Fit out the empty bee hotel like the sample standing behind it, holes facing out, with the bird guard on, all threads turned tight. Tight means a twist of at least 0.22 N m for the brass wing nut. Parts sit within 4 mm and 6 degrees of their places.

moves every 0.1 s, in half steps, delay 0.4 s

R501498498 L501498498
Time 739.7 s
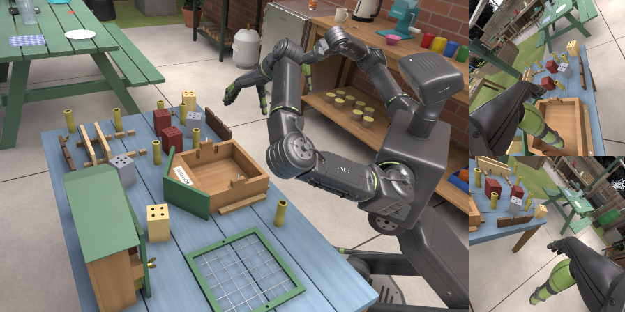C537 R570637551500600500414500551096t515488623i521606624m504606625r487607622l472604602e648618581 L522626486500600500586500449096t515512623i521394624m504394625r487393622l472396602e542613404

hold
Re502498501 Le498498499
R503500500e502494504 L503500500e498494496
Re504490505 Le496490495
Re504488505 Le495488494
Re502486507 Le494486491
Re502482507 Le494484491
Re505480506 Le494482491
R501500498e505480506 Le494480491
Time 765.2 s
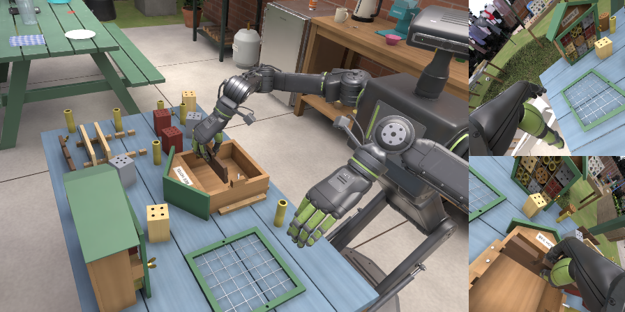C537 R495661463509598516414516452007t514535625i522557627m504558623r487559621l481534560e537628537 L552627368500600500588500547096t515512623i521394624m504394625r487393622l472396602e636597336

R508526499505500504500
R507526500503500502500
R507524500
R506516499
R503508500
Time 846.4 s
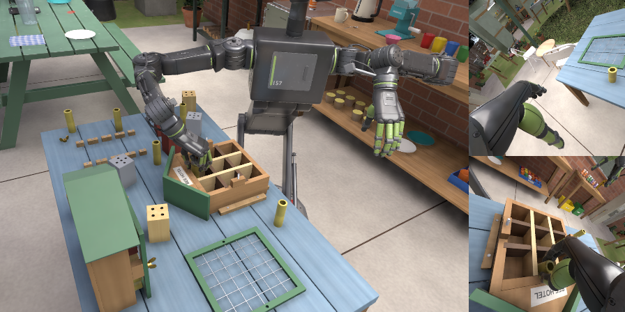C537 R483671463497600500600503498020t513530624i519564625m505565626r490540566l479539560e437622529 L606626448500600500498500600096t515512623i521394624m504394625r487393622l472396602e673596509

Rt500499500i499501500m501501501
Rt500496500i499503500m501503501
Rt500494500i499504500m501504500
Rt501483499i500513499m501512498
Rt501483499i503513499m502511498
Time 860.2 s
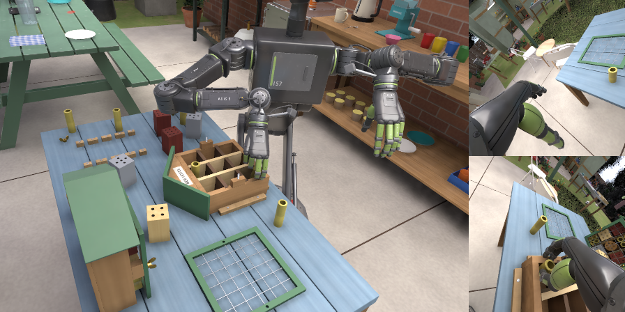C537 R533672461500600501498501400024t517533621i523575625m505569623r490540563l479539557e459633502 L606627448500600500498500600096t515512623i521394624m504394625r487393622l472396602e673596509

R397480510500506500500t500493501i500503501m500506501r500500502l500500502
R373492512500508500500i500502500
R369496511500508500500r500500502l500500502
R372498506498508499500r500500502l500500502
R374498500497508500500
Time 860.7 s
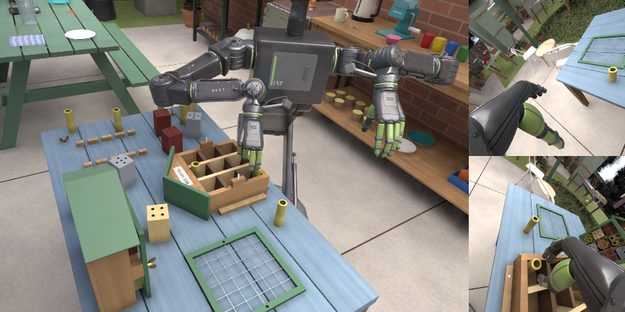C537 R525664462500600502497502400033t515523624i524573625m507570625r490541560l479540555e455628504 L607627448500600500498500600096t515512623i521394624m504394625r487393622l472396602e673596509

R374498490499508502500r500500502l500500502
R376498479500508500500r500500502
R377498467500508500500
R380498459497510500500l501499501
R382498453497510500500
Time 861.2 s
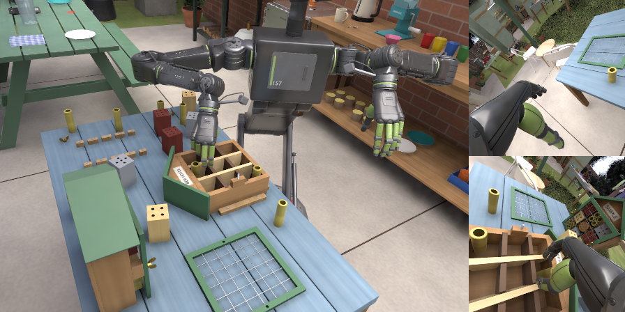C537 R490664464500600501489501401042t515518625i524575625m507576626r490540564l478540558e435622534 L606626448500600500498500600096t515512623i521394624m504394625r487393622l472396602e673596509

R385498450500508500500
R388496445499508502500
R390496439499508502500e505504466
R394496437497508500500
R400494437497508500500
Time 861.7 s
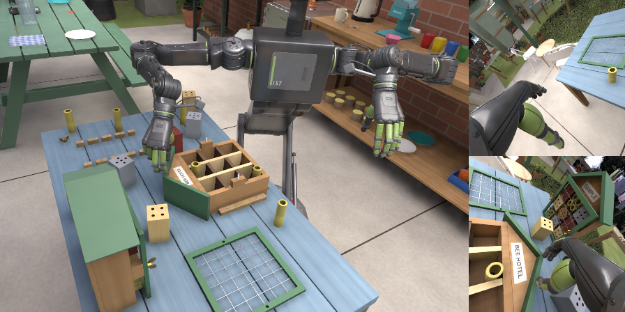C537 R457664453500600501481501402042t515518625i524575625m507576626r490540566l479539560e431618547 L606626448500600500498500600096t515512623i521394624m504394625r487393622l472396602e673596509

R423498449499506502500
R449498464499504502500
R473496479
R489496492499502502500
hold
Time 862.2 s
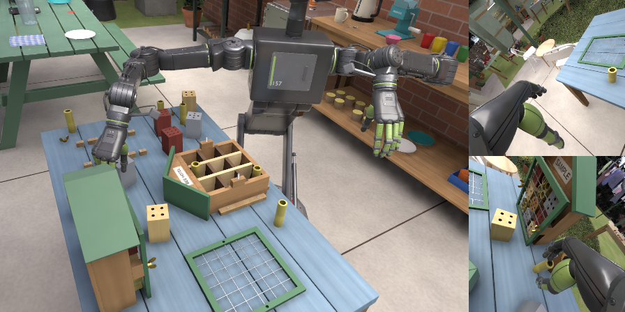C537 R428664437501600500475501403042t515518625i524575625m507576626r490540566l479539560e433619537 L606626448500600500498500600096t515512623i521394624m504394625r487393622l472396602e673596509

R502496501
hold
hold
hold
hold
R506496502
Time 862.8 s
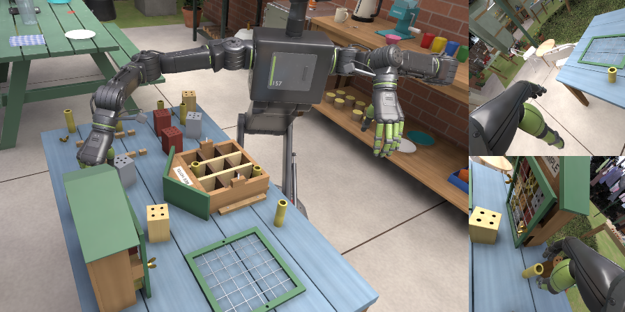C537 R422664432501600500473500404042t515518625i524575625m507576626r490540566l479539560e435621531 L606626448500600500498500600096t515512623i521394624m504394625r487393622l472396602e673596509

hold
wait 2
R506518502t500504499i500499500m500498499
R509536502500500503500t501512498i500495499m500494498r500500499l500501498
R507542500t500505499i500498500m500497499r499500500l500500499
R504534501t501511498i499495499m500494499r500500498l500501498
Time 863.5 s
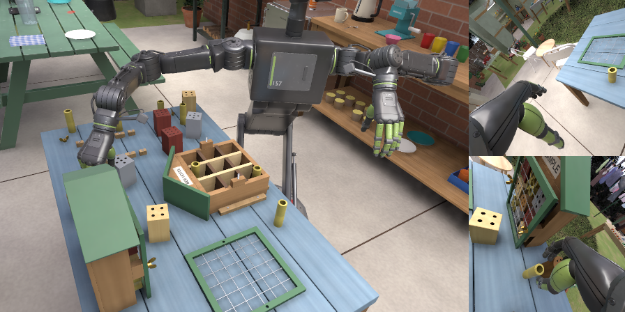C537 R423664432500600500473500404042t515518625i524575625m507576626r490540566l479539560e435621531 L606626448500600500498500600096t515512623i521394624m504394625r487393622l472396602e673596509

R502520501t499495501i500501501m500501501r500500501l500500501
R502506501m500502501r500500501
hold
hold
hold
